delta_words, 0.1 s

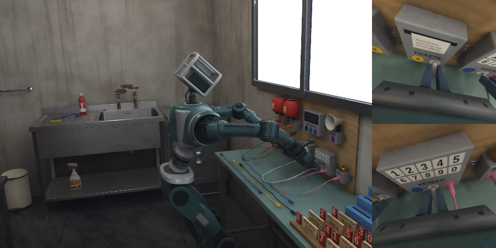R 660 635 1700, 74 65 15, 20 -1 -98, 12. L 632 637 1841, 75 66 12, 19 -4 -98, 11. Base. Camera 717, -1 22 98, 100 4 0

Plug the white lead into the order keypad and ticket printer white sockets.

R right 16 down 1 away 1 tipright 2 close 12 L right 16 away 9 tipright 2 close 11 B500500500
